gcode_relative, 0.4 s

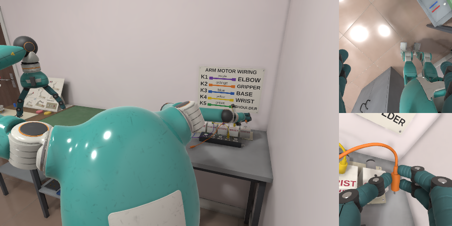R 300 -789 962, 27 -89 -36, -69 -44 57, 6, tips 0 -12 145, 12 10 146, -12 11 146. L 366 244 1179, 0 0 -100, 0 -100 0, 126, tips 0 75 145, 12 -74 147, -12 -74 147. Base. Camera -541 104 1453, 85 -39 -36, -42 -91 -1

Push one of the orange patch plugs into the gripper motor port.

T1 G91 G1 X11.7 Y-17.4 Z-6.6 A-3.3 B-14.0 C6.8 S0.0
